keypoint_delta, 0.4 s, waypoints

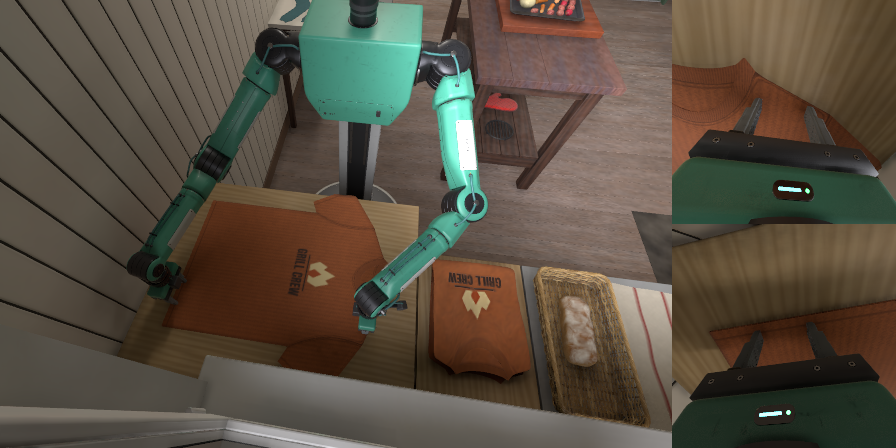R -538 1049 366, 0 100 0, 15 0 99, 65. L 83 1050 270, 0 100 0, -15 0 -99, 63. Base. Camera 1871, -1 86 51, 100 1 0

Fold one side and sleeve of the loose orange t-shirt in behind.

R500505499499500500499501500 L500506500
